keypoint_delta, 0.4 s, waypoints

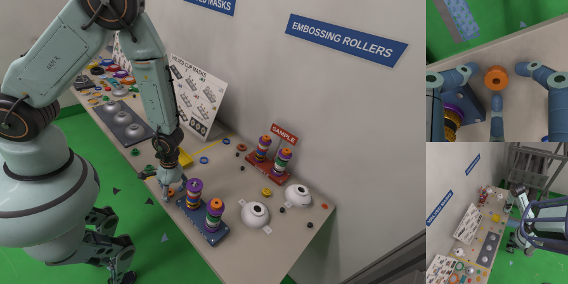R -84 659 475, 1 100 -1, 13 0 99, 55, tips 0 -35 147, 30 18 147, -31 18 147. Base. Camera 678, 7 65 76, 99 -11 0

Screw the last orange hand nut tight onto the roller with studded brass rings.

R500500500501500512498500488t500507500i493496500m505496500 B500500500
